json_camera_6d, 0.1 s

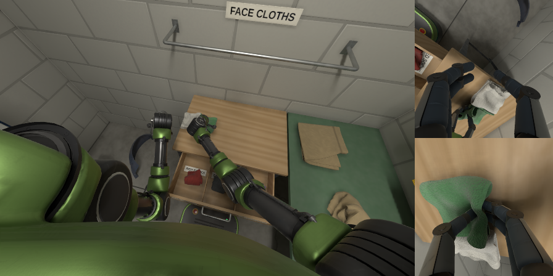R -19 -57 966, 8 27 96, -29 93 -24, 6, tips 0 -18 145, 12 5 147, -12 5 147. L -238 -54 873, -6 36 93, -40 -87 31, 34, tips 0 26 146, 12 -25 147, -12 -25 147. Base. Head 14 60. Camera 1637, 0 -50 -87
{"right": {"position": [-0.019, -0.057, 0.966], "rotation": [0.954, 0.260, -0.151, -0.290, 0.926, -0.242], "gripper": 0.006, "thumb": [0.000, -0.018, 0.145], "index": [0.012, 0.005, 0.147], "middle": [-0.012, 0.005, 0.147]}, "left": {"position": [-0.238, -0.054, 0.873], "rotation": [-0.916, 0.349, -0.198, -0.396, -0.866, 0.305], "gripper": 0.034, "thumb": [0.000, 0.026, 0.146], "index": [0.012, -0.025, 0.147], "middle": [-0.012, -0.025, 0.147]}, "base": [0.000, 0.000, 0.000], "head": [0.243, 1.046]}

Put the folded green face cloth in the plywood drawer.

{"right": {"position": [-0.017, -0.064, 0.954], "rotation": [0.956, 0.253, -0.145, -0.284, 0.922, -0.263], "gripper": 0.000, "thumb": [0.000, 0.004, 0.136], "index": [0.012, -0.013, 0.139], "middle": [-0.012, -0.011, 0.139]}, "left": {"position": [-0.238, -0.054, 0.873], "rotation": [-0.916, 0.349, -0.198, -0.395, -0.866, 0.305], "gripper": 0.034, "thumb": [0.000, 0.026, 0.146], "index": [0.012, -0.025, 0.147], "middle": [-0.012, -0.025, 0.147]}, "base": [0.000, 0.000, 0.000], "head": [0.244, 1.046]}
